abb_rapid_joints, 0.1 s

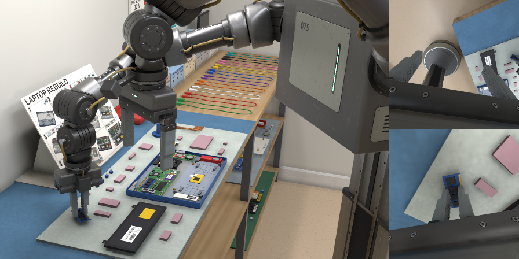R joints 73 21 -103 52 -66 -1 19, 610 -273 34, 0 0 -100, -97 -25 0, 15. L joints 132 6 -138 100 -43 35 -160, 531 124 370, 0 0 -100, 34 -94 0, 110. Torso joints 841. Base. Camera 742 982 766, -31 -88 -37, -95 31 4
T_ROB_R: MoveAbsJ [73.5,20.6,-103.0,52.1,-65.8,-0.9,18.5], vmax, fine, tool0;
T_ROB_R: g_MoveTo 15.2;
T_ROB_L: MoveAbsJ [132.5,6.3,-137.5,100.1,-42.8,35.1,-159.5], vmax, fine, tool0;
T_ROB_L: g_MoveTo 110.0;
Set_torso [840.9];
Set_base [0.0,0.0,0.0];

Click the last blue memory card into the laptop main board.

T_ROB_R: MoveAbsJ [76.4,25.7,-102.3,63.4,-68.4,-2.9,17.0], vmax, fine, tool0;
T_ROB_R: g_MoveTo 0.2;
T_ROB_L: MoveAbsJ [132.5,6.3,-137.5,100.2,-42.8,35.1,-159.4], vmax, fine, tool0;
Set_base [0.0,-0.1,0.0];
